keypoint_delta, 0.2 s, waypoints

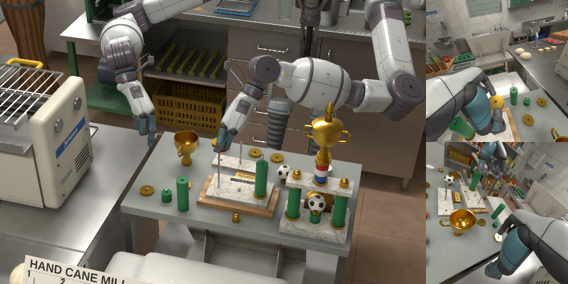R -211 1136 1626, -1 100 0, 44 1 -90, 58, tips 21 4 153, 21 111 155, 8 54 92. L 23 1079 1487, -37 93 8, 21 0 98, 21, tips 24 -30 133, 25 -86 136, 9 -55 83. Base. Camera 1273, 0 58 81, 100 0 0

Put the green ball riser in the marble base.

R500500500502501496498501504t500500500i500500500m500500500 L500509500499499496501499504t500499500i500503499m500500500 B500500500
